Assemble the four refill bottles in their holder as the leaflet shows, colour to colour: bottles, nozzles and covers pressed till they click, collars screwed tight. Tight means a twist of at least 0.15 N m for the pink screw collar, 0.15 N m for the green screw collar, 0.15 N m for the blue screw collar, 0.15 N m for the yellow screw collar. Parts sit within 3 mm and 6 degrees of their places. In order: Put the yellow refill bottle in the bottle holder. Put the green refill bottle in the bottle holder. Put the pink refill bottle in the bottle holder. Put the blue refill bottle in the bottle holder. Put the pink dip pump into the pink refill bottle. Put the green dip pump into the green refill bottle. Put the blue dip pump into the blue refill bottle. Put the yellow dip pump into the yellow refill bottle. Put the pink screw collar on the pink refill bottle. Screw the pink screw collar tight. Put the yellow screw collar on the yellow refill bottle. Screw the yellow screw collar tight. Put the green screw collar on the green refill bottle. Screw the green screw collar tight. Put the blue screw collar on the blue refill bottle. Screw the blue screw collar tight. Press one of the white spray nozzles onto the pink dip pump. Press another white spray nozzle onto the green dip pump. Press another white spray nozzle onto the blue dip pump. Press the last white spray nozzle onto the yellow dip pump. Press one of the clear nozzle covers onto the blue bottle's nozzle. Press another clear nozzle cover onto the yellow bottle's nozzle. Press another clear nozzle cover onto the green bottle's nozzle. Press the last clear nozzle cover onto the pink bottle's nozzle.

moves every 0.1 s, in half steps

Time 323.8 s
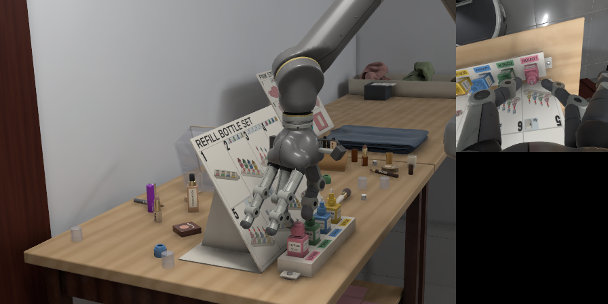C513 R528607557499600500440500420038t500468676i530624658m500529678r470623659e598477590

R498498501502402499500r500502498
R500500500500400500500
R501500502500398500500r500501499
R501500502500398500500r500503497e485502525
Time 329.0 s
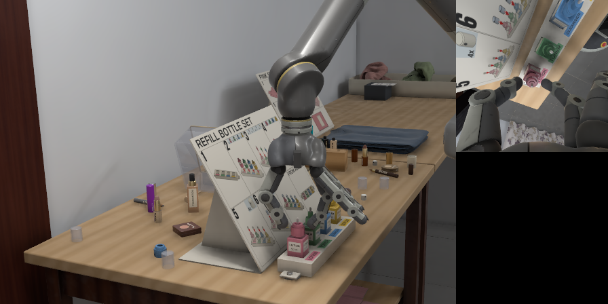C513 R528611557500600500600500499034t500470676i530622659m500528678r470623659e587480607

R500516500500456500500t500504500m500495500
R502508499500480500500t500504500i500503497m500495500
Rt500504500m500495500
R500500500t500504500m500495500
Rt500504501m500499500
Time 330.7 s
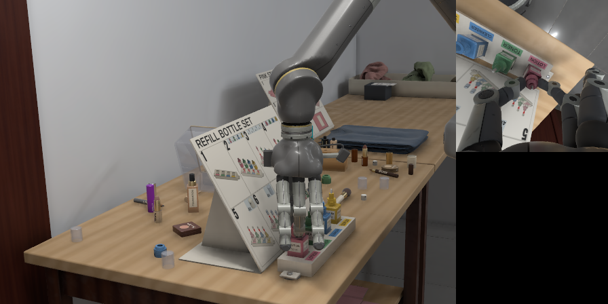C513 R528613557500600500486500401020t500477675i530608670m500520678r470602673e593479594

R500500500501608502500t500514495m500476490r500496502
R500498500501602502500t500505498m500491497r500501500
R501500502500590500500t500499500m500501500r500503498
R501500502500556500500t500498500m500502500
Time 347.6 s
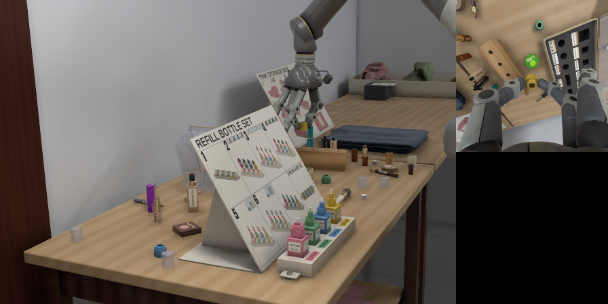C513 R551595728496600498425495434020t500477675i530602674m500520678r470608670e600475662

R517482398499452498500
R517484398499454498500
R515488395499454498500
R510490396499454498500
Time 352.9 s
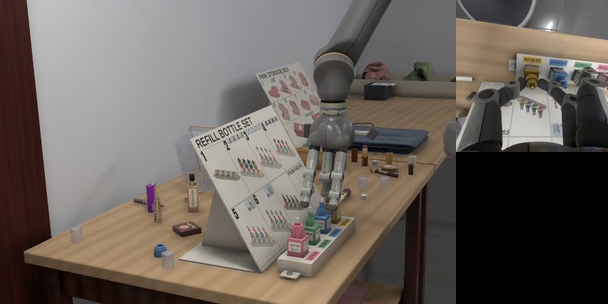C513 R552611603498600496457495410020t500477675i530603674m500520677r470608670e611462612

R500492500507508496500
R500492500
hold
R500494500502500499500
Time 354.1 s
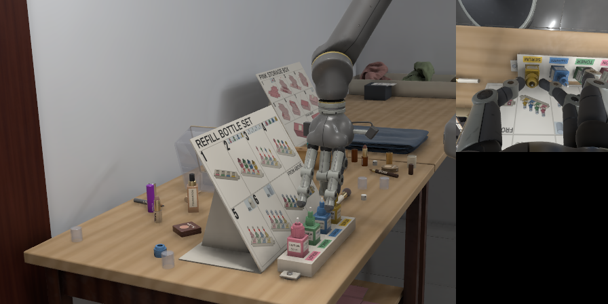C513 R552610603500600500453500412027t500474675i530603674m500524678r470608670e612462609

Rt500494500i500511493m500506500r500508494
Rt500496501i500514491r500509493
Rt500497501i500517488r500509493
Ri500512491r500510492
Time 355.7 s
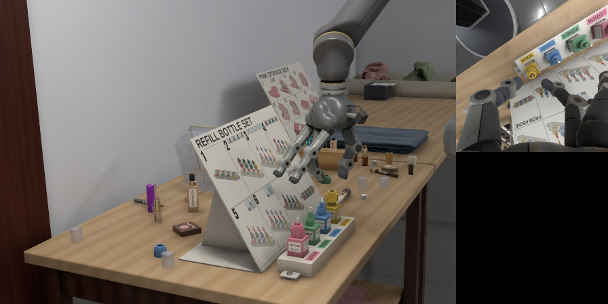C513 R552599603499600500413499451037t500469676i530624657m500529678r470624657e620458609

R500500500500606500500e504504473
R500500500499606498500
R500500500500606500500
R500500500500606500500
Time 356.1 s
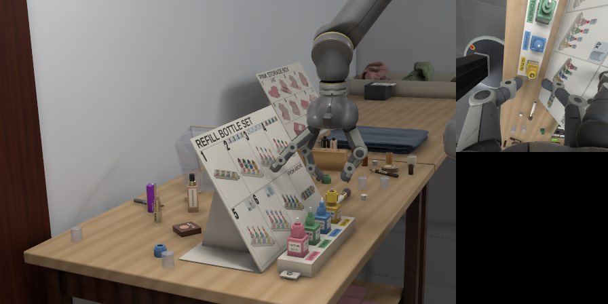C513 R552599603500600500409500541037t500469676i530624657m500529678r470624657e621459604

R502500499500606500500e507508468
R500500500500608500500
R500500500500608500500
R500500500500610500500
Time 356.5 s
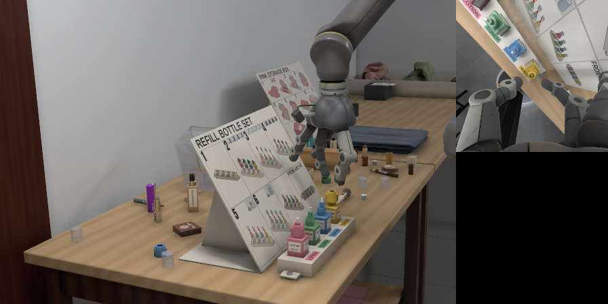C513 R552599603500600500470500596037t500469676i530624657m500529678r470624657e622461597

R500500500500610500500e509514454
R500500500500590500500
R500500500500558500500
R500522503500528500500
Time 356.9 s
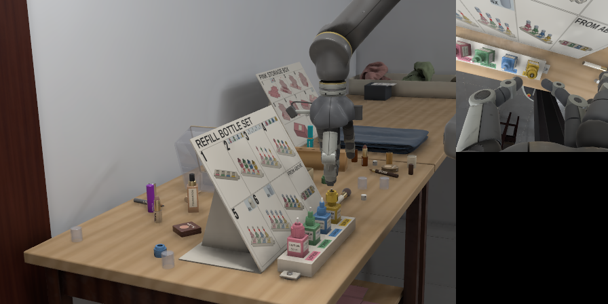C513 R552600603500600500529500596037t500469676i530624657m500529678r470624657e624464589

R500558500500510500500t500501500
R500562500t500505500m500496500
R500538500
R501514502t500505500m500495500
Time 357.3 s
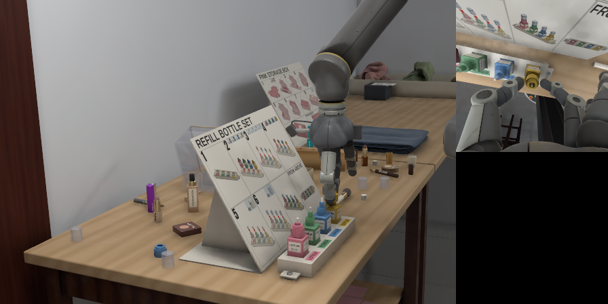C513 R552611603500600500531500595030t500473676i530624657m500526678r470624657e617469585

Rt500505500m500495500
Rt500505500m500496500
Rt500499500m500495500
Rt500503499i500500501m500494498r500500501
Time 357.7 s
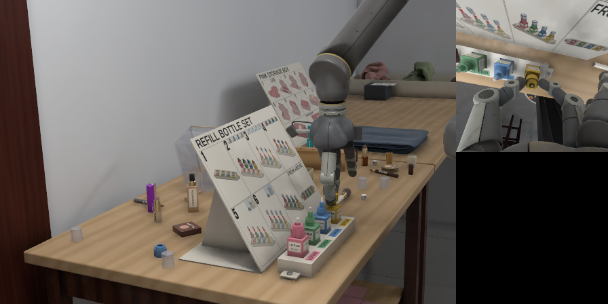C513 R552611603500600500531500595025t500474676i530624657m500522678r470624657e616469585

R500500500500514500500t500511496i500496504m500484494r500495504
R500500500500536500500t500519493i500493506m500475489r500493506
R502500499500566500500t500519492i500493506m500474488r500492506
R500500500500592500500t500519493i500492506m500473488r500492506
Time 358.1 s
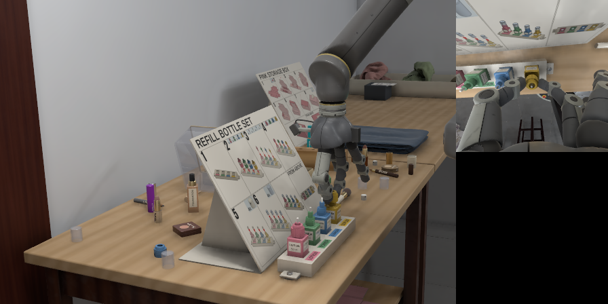C513 R552611603500600500564500577021t500477675i530618663m500521677r470617663e617471581

R500500500500604500500i500492506r500492506
R501500502500610500500i500492506r500492505e514540435
R501500502500610500500i500492505r500492505
R502500499500610500500t500517493i500492505m500474489r500492505
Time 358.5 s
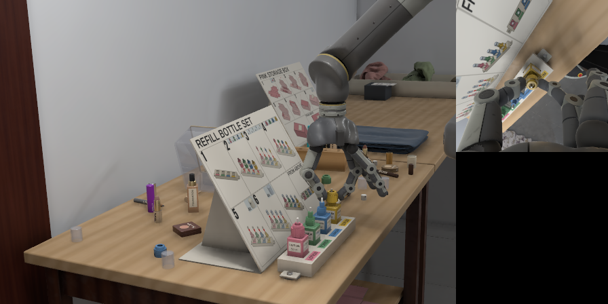C513 R552611603500600500600500502021t500477675i530608670m500521677r470607669e620479567

R500500500500604500500t500509497i500499501m500487496r500499501
R500500500500592500500t500499500i500505497m500500501r500505497
R500500500500564500500t500498500m500501500
R501500502500526500500t500497500m500502499
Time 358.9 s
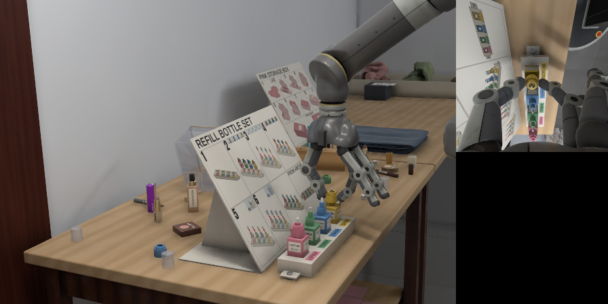C513 R552611603500600500584500446025t500475676i530611668m500523678r470610668e622489557

Rt500497500m500503499
Rt500494500i500505496m500506500r500505497
Rt500495500i500509493r500509493
R500496500500496500500i500510492r500510492
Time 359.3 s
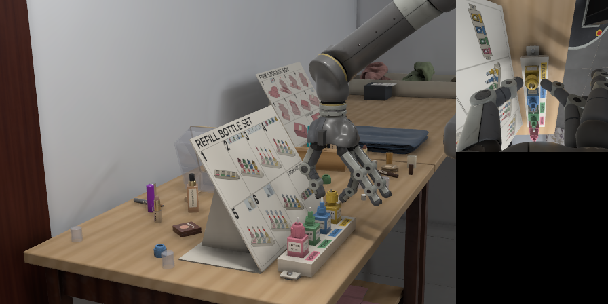C513 R552611603500600500584500446035t500470676i530617663m500528678r470617663e622489556

R500482500500480500500i500508493r500508493
R500470500500458500500i500505496r500506496
R501478502500434500500i500503497
R501492502500416500500r500502499
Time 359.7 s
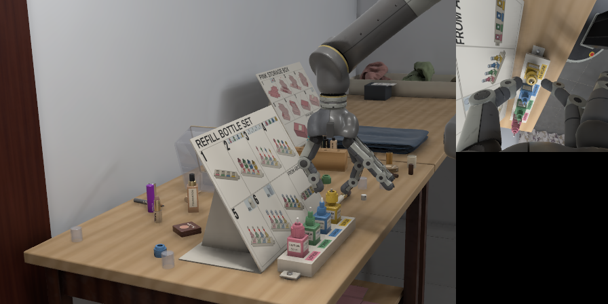C513 R553606603500600500599500483037t500469676i530623658m500529678r470624657e623482562

R500500500500408500500
R500500500500408500500i500503497
R500498500500408500500i500503497
R500500500500408500500i500503497
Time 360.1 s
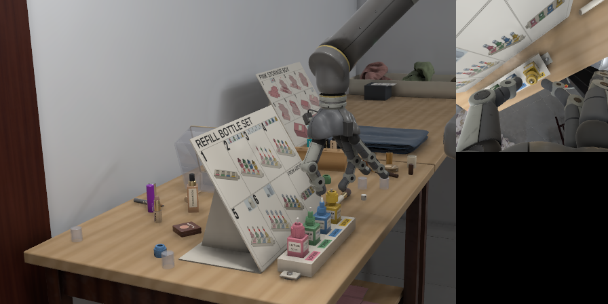C513 R552606603500600500585500553037t500469676i530619662m500529678r470624658e621473574

R500510500500408500500
R500520500500412500500t500504500i500506495m500497500
R500520500501436502500i500507494m500496500
R500514500501464502500t500504500m500496500
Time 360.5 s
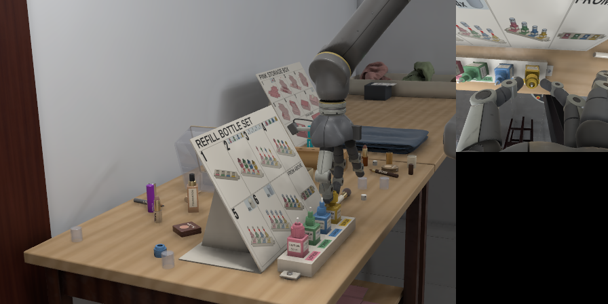C513 R552610603500600500543500590031t500472676i530623659m500526678r470624658e618469583

R503508500500484500500t500504500m500496500
Rt500504500m500496500
R500500500500500500500t500504500m500496500
Rt500499500m500496500
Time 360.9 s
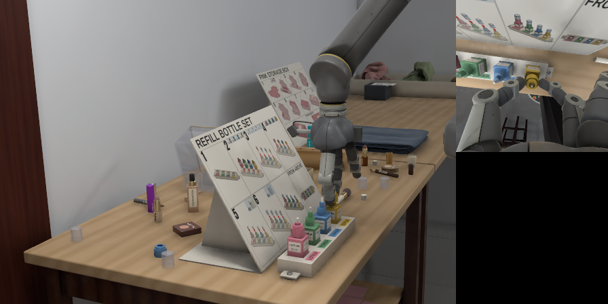C513 R552611603500600500538500592025t500475676i530625657m500523678r470624658e617469583

R500500500500504500500t500504499i500499500m500494498
R498500501500524500500t500511496i500496503m500483493r500497503
R500498500500548500500t500518493i500493506m500474488r500493506
R500498500500576500500t500518493i500493506m500474488r500490508
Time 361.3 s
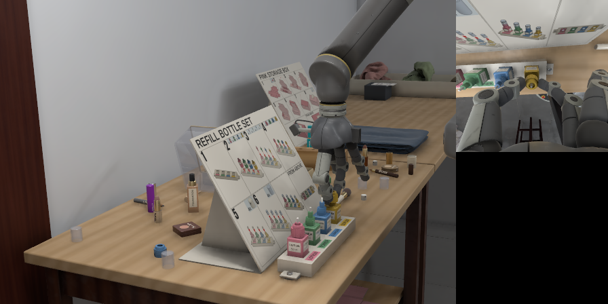C513 R552611603500600500562500579021t500476675i530616665m500521677r470620662e617471581

R500500500500600500500t500518493i500494504m500473488r500492507
R500498500500608500500i500495504r500492506
R500498500500610500500i500495503r500493505
R500500500500610500500i500494504
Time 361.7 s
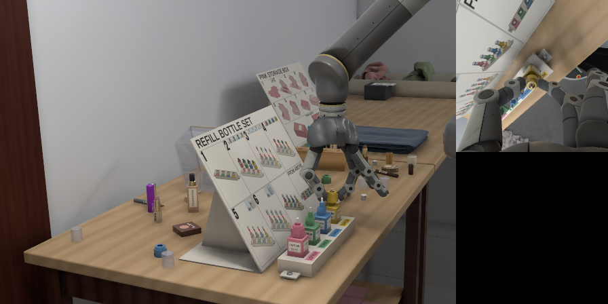C513 R552611603500600500600500506021t500477675i530609669m500520677r470608670e619478568

R500498500500604500500t500513495i500497502m500480492r500499500
R500498500500580500500t500505499i500501499m500493498r500503498
R501498502500552500500t500499500i500504497m500501500r500505496
R501498502498524501500t500498500m500502500r500506496
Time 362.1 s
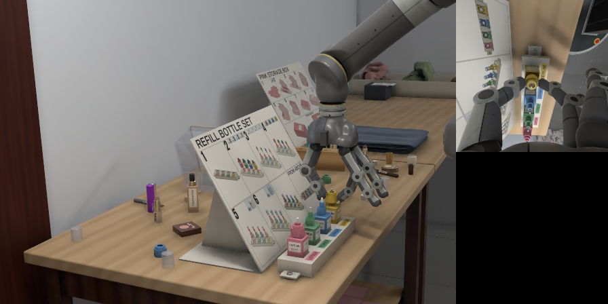C513 R552611603500600500589500454024t500475676i530609669m500522678r470607671e621487559

Rt500497500i500502499m500503500
R501500502500500500500t500496500m500503500
Rt500495500i500507495m500505500r500508494
Ri500510492r500511492
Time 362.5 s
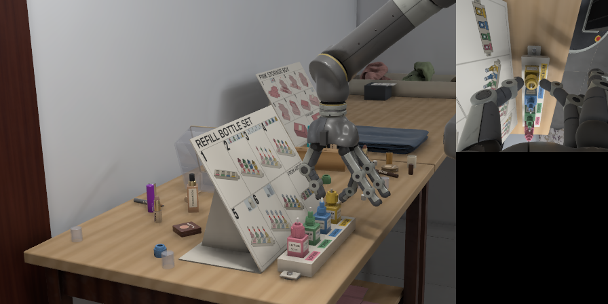C513 R552611603500600500588500453033t500471676i530614666m500527678r470610669e621487559

R500492500500490500500i500510492m500504500r500508494
R500476500500472500500i500507494
R500470500500448500500t500499500i500505496r500505496
R501484502500424500500r500505496
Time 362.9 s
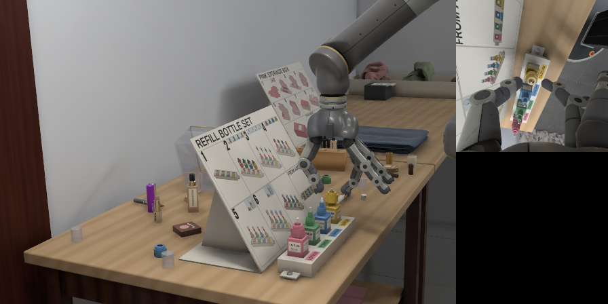C513 R552607603500600500597500474037t500469676i530623659m500529678r470616664e623481563

R498498501500412500500r500505496
R498500501500408500500r500505495
R500498500501408502500r500505495
R503498500501408502500
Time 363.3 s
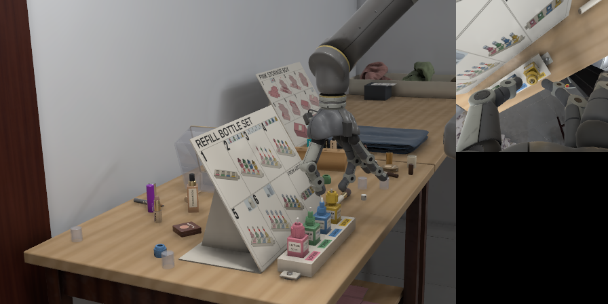C513 R552607603499600500586501551038t500469676i530624657m500529678r470620661e621473575

R502504499502408499500r500503497
R500514500500408500500
R498520501500420500500t500504500m500496500r500505495
R500518500500448500500
